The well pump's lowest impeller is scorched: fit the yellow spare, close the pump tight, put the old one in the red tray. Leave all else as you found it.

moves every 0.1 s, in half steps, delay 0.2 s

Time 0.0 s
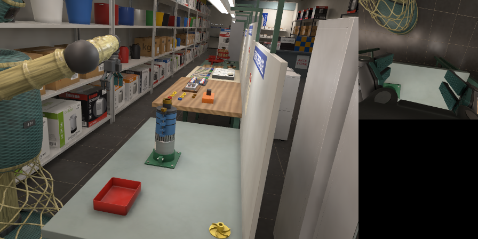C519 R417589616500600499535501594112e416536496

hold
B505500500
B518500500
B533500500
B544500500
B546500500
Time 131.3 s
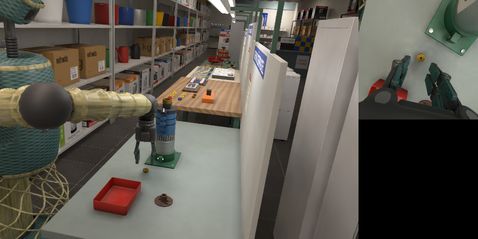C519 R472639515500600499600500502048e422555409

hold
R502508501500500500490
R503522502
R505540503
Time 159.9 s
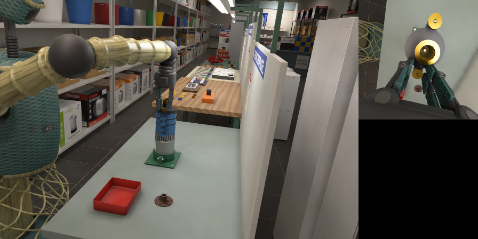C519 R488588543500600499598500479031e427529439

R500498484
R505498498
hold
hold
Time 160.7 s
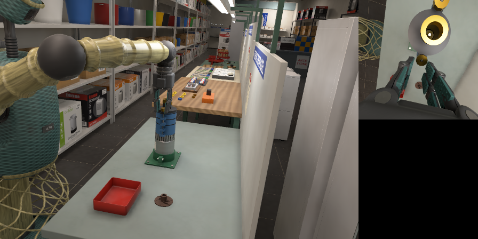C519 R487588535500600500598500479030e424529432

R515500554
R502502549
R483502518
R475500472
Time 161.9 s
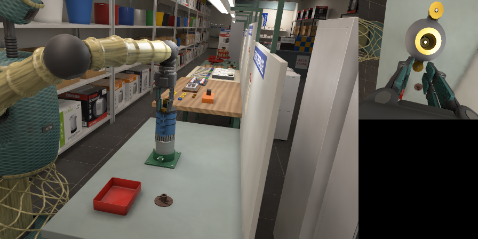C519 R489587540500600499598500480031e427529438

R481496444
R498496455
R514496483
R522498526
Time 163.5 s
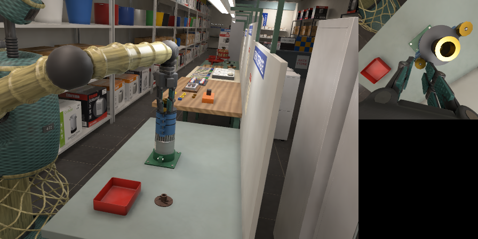C519 R490587537500600499589500545030e429537433

R500500500
hold
R498500499500504500500
R495500497500532500500
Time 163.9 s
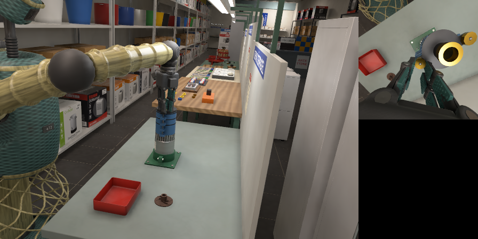C519 R491588537500600500584500555023e429538434

R490500497500564500500
R489500496499580502500e487474499
R488500498499584502500e487474502
R487500499499584502500
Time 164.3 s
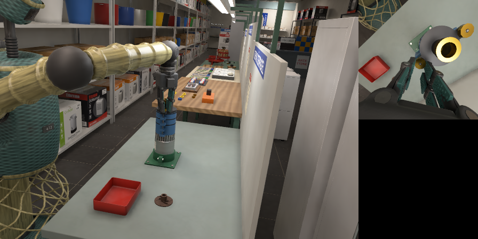C519 R490588537501600500594499534023e428535433

R487500502500584500500
R488500505500584500500
R491498504500578500500
R494498503500550500500
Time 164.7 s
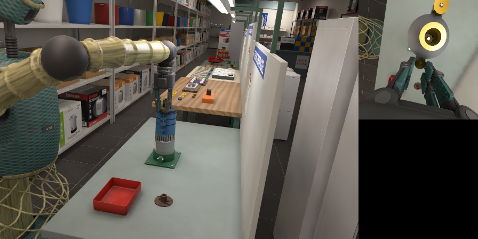C519 R487588537501600499597499474025e425529434

hold
hold
R500498500502502501500
R500498500502506501500
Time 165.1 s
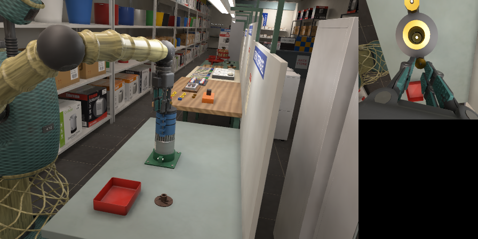C519 R486588537501600499580499441024e423524435

R496498503502526501500
R495498504500550500500
R494498506500562500500
R496498507500560500500
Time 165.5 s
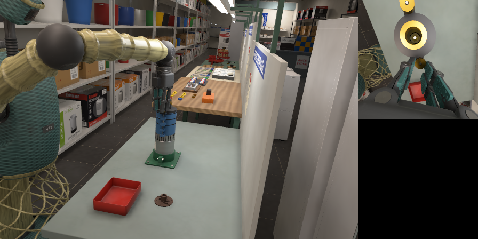C519 R486588537500600499572500431025e422523435

R498498503500540500500
hold
hold
R500498500501500498510
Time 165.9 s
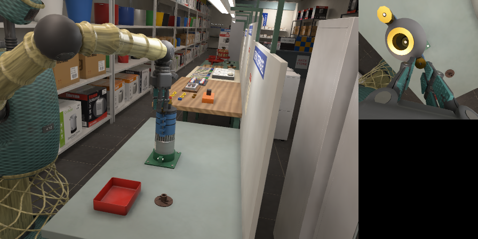C519 R485588539500600499544499410024e420517438

R500498500501500498507
hold
R500500500
hold
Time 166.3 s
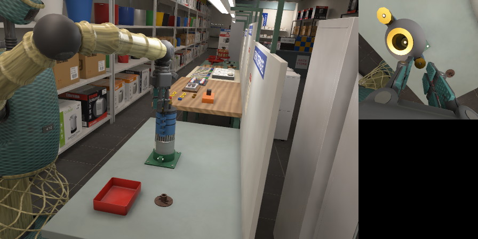C519 R485587539500600500543499410031e420517438

R500486500
R499468502
R500444504500496500500
R503430511500492500500
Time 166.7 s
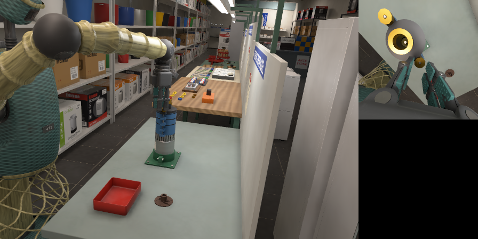C519 R485585538500600500544499410031e419517438

R512442536499472502500
R520466566497450501500
R530488597498430499500
R534498615500414500500
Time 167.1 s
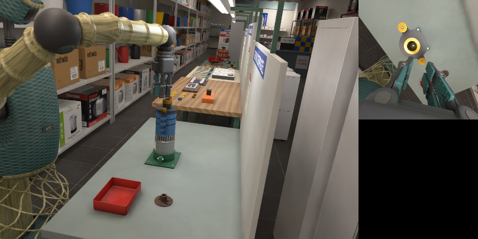C519 R486572544500600500557500418031e419514442

R531512612500416500500
R527528598500428500500
R517552563501454498500
R508570527501478498500
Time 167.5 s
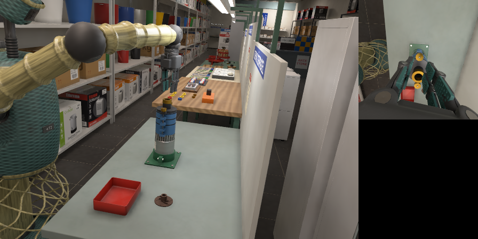C519 R493573567500600499593500464031e430521462

R503564504
R499546502
R493524505
R487508502
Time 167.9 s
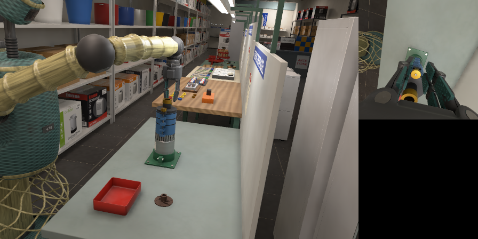C519 R495586573500600499598500479031e435529469

R482500474
R479498447
R494496450501500503497
R515498477
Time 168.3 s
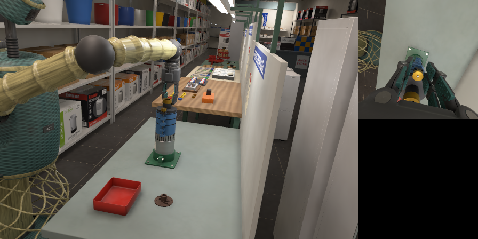C519 R494588570501600499598498480033e435530466

R521500519
R518500554498496499500
R504502541498462499500
R487500511501422498500
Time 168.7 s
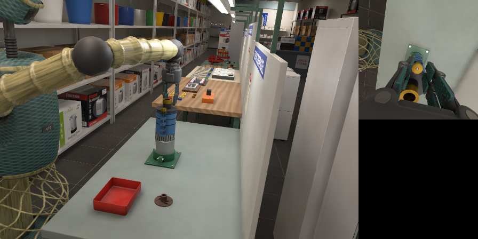C519 R495588568500600499598500480031e435531463

R482500492501402498500
R484498488501402498500
R491500500500438500500
R497502501499478502485
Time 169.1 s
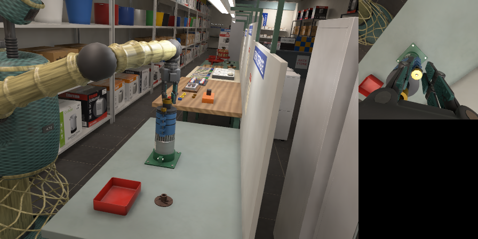C519 R493588571501600499593500538030e438535465

hold
R500498500500500500500
R498498499
R498498499500504500500
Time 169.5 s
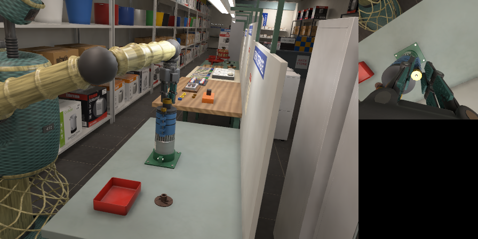C519 R492588571500600499584500555025e439538463

R502498501500532500500
R505498503500564500500
R508498502500580500500
R509498500500582500500
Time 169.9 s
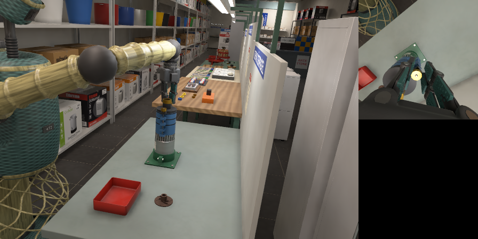C519 R493588571500600499591500541025e438537464

R509498500500582500500
R510498499500582500500
R509498496498582499500
R507498495498580499500
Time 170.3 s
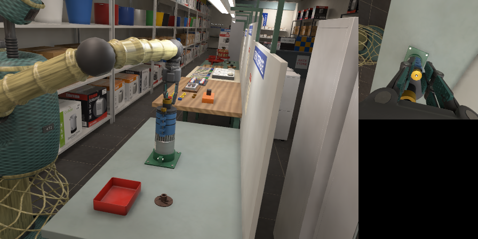C519 R495588572500600500598500482025e436532466

R505498498500552500500
R503498499500520500500
hold
hold
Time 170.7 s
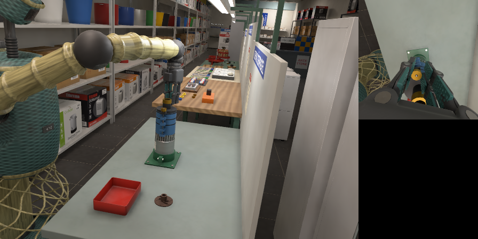C519 R496588571500600499580500440024e434527468

R502498497501524498500
R503498495501552498500
R504500493500564500500
R506500494499560502500
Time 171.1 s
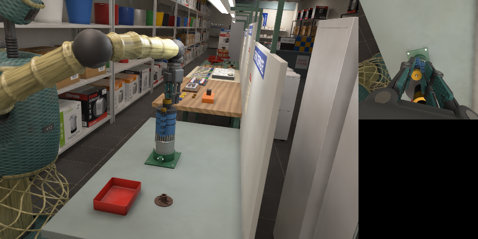C519 R497588570500600500572499430024e434526468

R505500496498538499500
R501498498498514499500
hold
hold
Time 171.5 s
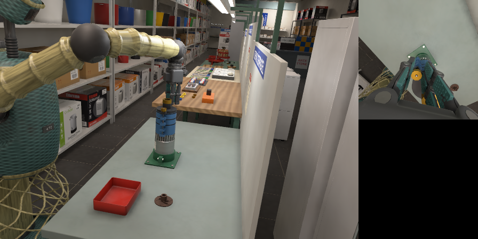C519 R497588569500600499544499410025e432522469

R500498500500502500510
R500498500500502500506
hold
hold
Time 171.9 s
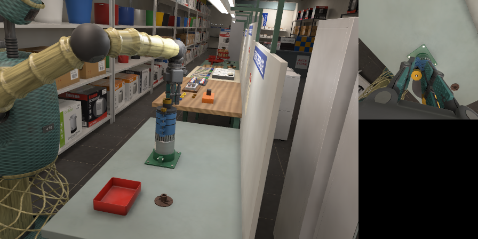C519 R497588569500600499544499410030e432522469

hold
hold
R500494500
R500480500
R500456500
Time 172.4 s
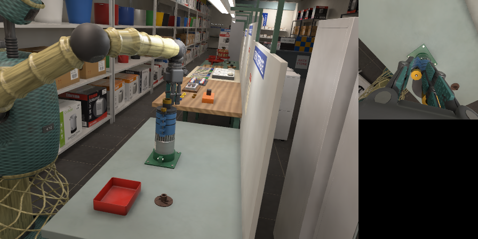C519 R497588569500600499543499410031e431522469

R500430500
R497420494500498500500
R498428478
R499452453500496500517
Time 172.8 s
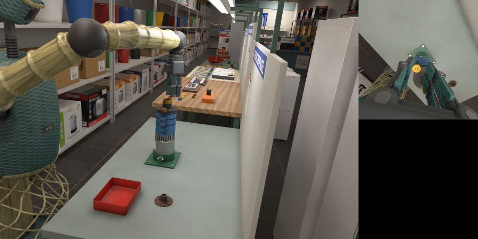C519 R497576569500600499544499410031e430518470

R499484421500492500500
R498510398500490500500
R498524382500490500500
R496536381500488500500
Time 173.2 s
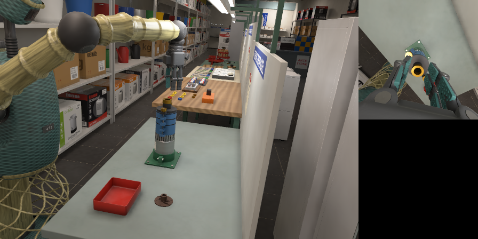C519 R497568556500600499548499412048e426515462

R496548385500488500500
R497562388499488502500
R499570392499488502500
R499574396500490500500
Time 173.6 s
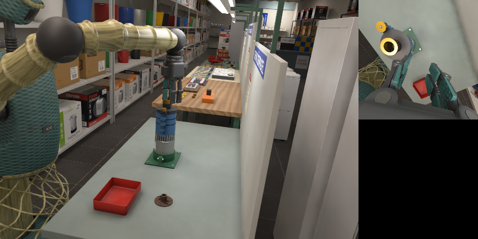C519 R496577530501600500555499417048e421519439

R496578401500490500500
R497580404497488501500e480552425
R499582403497488501500e478554425
R499584403500490500500
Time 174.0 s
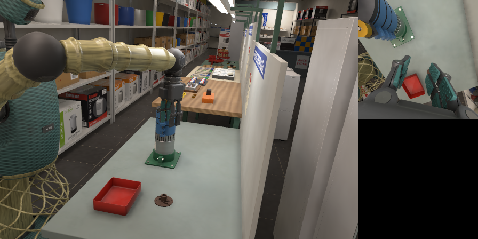C519 R496594507501600500562500422048e416528419

R497582404500490500500
R497582404500488500500
R498580405500488500500
R498580414497490501500
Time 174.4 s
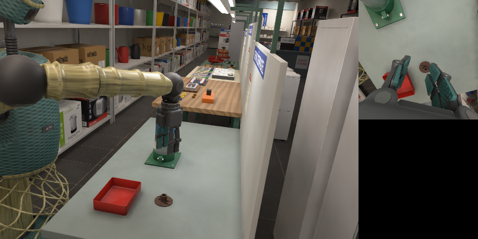C519 R495613485500600500569499427048e411540404

R499578437498492499500
R498566462
R499546486
R500526496
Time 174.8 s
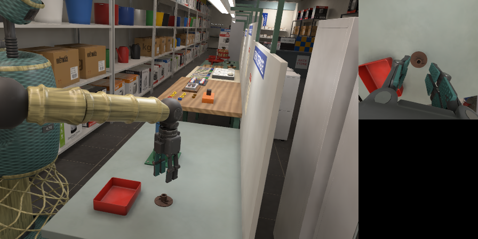C519 R495631469500600499574499433048e405550393

hold
R499500502500500500500
hold
hold
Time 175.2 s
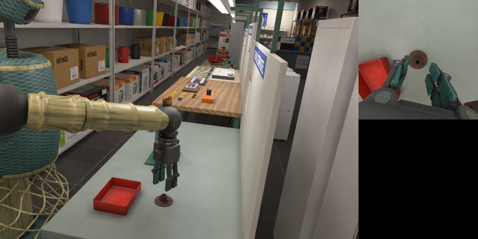C519 R495636467501600499574499433048e405553392

hold
hold
R501500503
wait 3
R500510500500500500488
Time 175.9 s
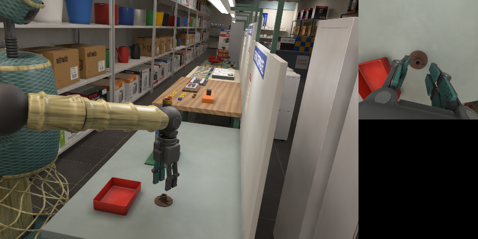C519 R495636468501600499574499433048e405553392

R500524500
R500542500
R500552500e510532499
R500544500
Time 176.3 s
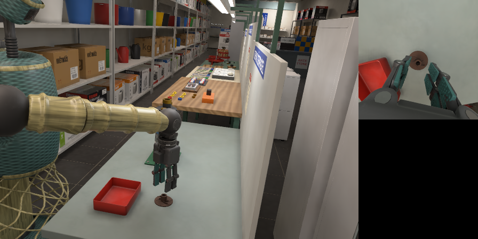C519 R495638468500600499574499433037e406554392

R500528500
R499512502
R497506501500500500472
hold
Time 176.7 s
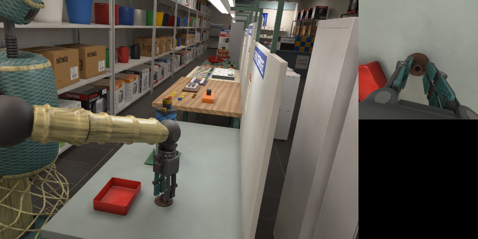C519 R495648468500600499574499433036e407559392

R500500500
hold
R500496500
R500488500
